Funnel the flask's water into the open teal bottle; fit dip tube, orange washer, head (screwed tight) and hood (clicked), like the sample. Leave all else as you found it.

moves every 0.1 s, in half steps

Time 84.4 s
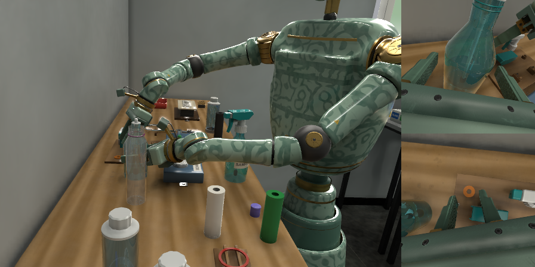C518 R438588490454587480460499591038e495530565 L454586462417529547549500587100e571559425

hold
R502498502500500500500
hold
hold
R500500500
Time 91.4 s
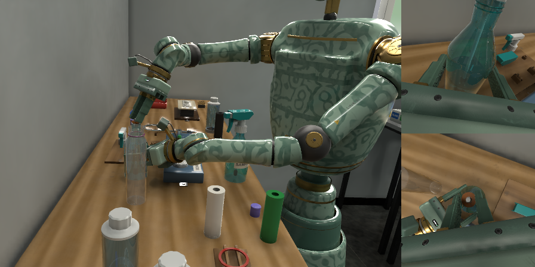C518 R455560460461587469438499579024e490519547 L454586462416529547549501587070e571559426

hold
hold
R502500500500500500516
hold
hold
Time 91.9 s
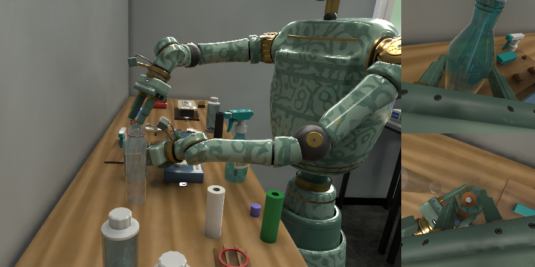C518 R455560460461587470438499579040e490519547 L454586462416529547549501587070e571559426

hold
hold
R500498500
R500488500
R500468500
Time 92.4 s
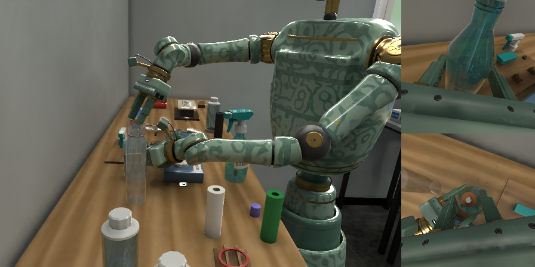C518 R455560460461587470438499579040e490518547 L454586462416529547549501587070e571559426

R495450512498504496500
R488440531496514492500
R479446553493532484500
R474462565488554471500
R472480575484572463500
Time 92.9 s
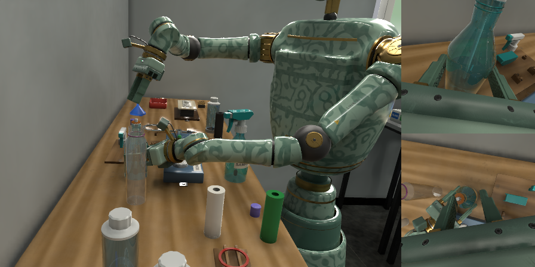C518 R451547469465590473457511590040e489512553 L454586462416529547549501587070e571559426

R472494577486580463500
R474506577490580465500
R472516579492580468500
R472524579494580470500
R472532579496580472500
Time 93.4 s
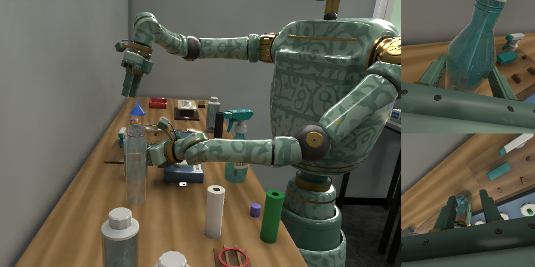C518 R444549489479596483533523591040e490513560 L454586462416529546549501587070e571559425

R472538579499580474500
R472544579501580476500
R474548575503578478500
R476554569505578480500
R479556563505572482500
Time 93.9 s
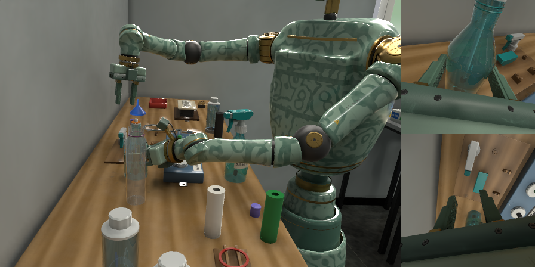C518 R436561509492600494588509546040e491517563 L454586462416529546549501587070e571559425

R479560559507566486500
R481564555507552490500
R483566547506532494500
R488550533504516496500
R493522514502506500500
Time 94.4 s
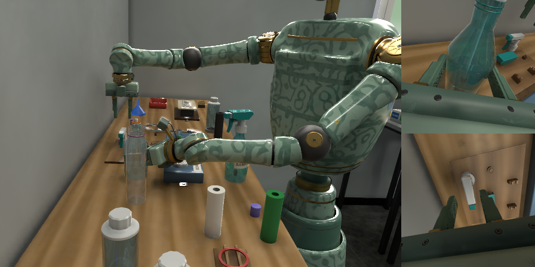C518 R432577522501600500600499508040e492523562 L454586462416529546549501587070e571559425

R500504502
hold
hold
R502516500
R502532500
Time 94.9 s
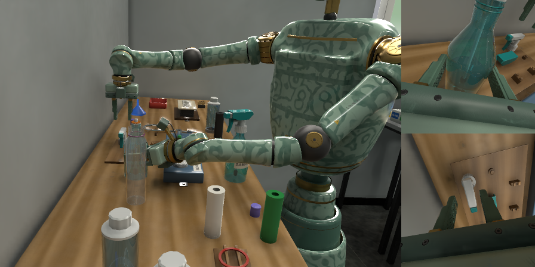C518 R432579522500600500600500507040e492524562 L454586462416529547549501587070e571559426

R502542498
R502540500
R502538500
R502534500
R502520498
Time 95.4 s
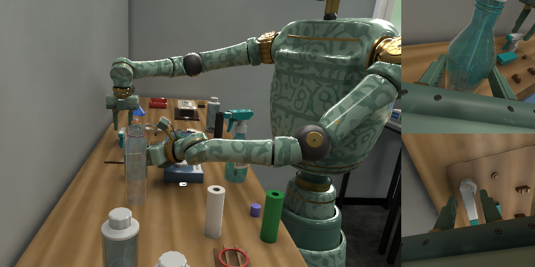C518 R432589522500600500600500507040e493529560 L454586462416529546549501587070e571559425

hold
hold
R500498502
hold
hold
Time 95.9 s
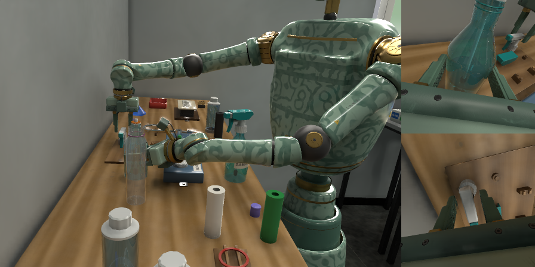C518 R432590522500600500600500507040e493529560 L454586462416529547549501587070e571559426

R500498500500500500460
hold
hold
hold
hold
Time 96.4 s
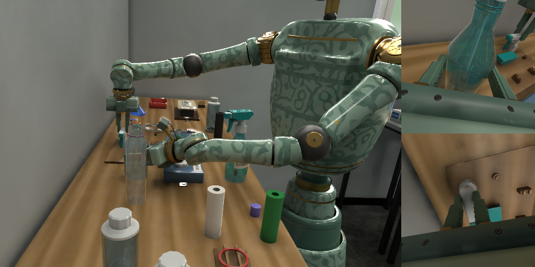C518 R432590522500600500600500507018e493529560 L454586462416529546549501587070e571559426

hold
R500478500
R502456500
R508440498500498500500
R518432493500490500500
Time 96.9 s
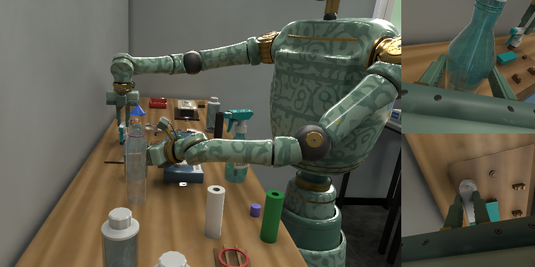C518 R432583522500600500600500508018e493526562 L454586462416529547549501587070e571559426

R535426484500466498500
R548424473500440498500
R548432469500416498500
R540446468500404498500
R532456468498398496500
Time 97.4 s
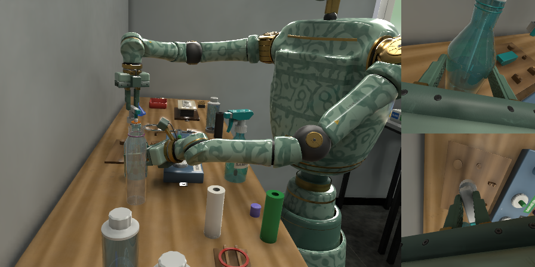C518 R442565516499600501580500560018e492517568 L454586462416529546549501587070e571559426

R528458465498394498500
R526462463500396498500
R526464461500396500500
R524466459500396498500
R520466459500396498500
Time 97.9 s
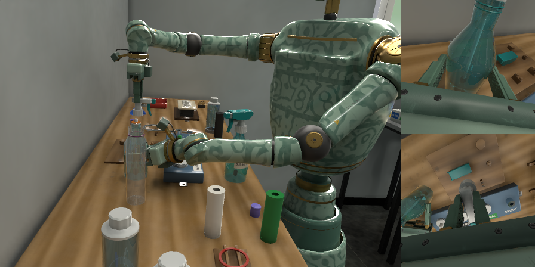C518 R449556506500600500499500600018e491508564 L454586462416529547549501587070e571559426

R518468455500394498500
R516472455498396500500
R514474455498396500500
R515476453498394498500
R513478453500396498500e496482458
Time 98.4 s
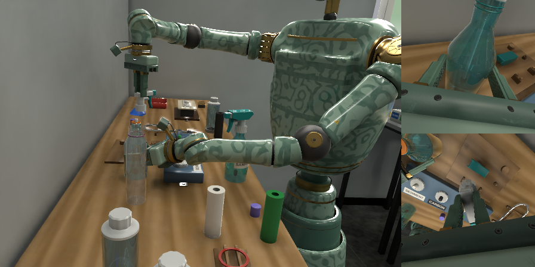C518 R453549494500600500418500557018e490501556 L454586462416529547549501587070e571559426

R509480452500396500500
R507482452498396500500
R505482452498396500500
R503486452500396500500
R499488452500396500500
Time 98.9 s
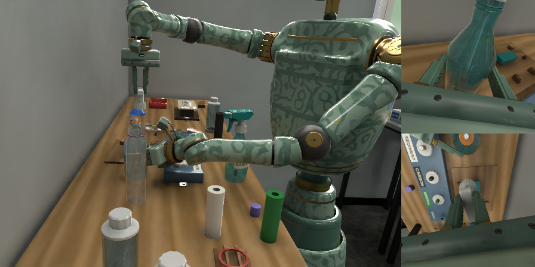C518 R454544481500600500405500467018e490495544 L454586462416529547549501587070e571559426

R496492454500398500500
R494494454500400500500
R493496452500404500500
R489496447498410500500
R479502445500428500500
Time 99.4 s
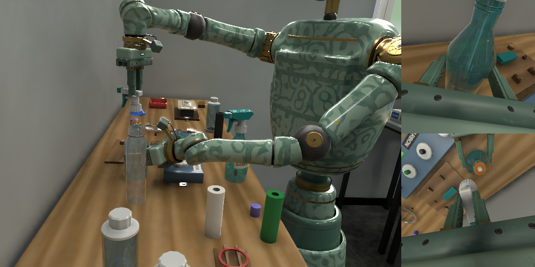C518 R453543469500600500464500407018e492492529 L454586462416529547549501587070e571559426

R475506445500448500500
R484506463500474500500
hold
hold
hold
